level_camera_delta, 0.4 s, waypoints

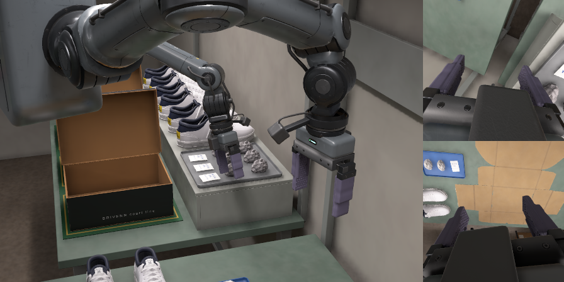R 186 482 832, 0 100 0, 52 0 -86, 94. L 57 767 1463, 21 95 -23, -39 30 87, 94. Base. Camera 1004, 0 42 91, 100 0 0

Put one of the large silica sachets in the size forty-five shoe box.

R500500500 L459454641529518522500 B500500500
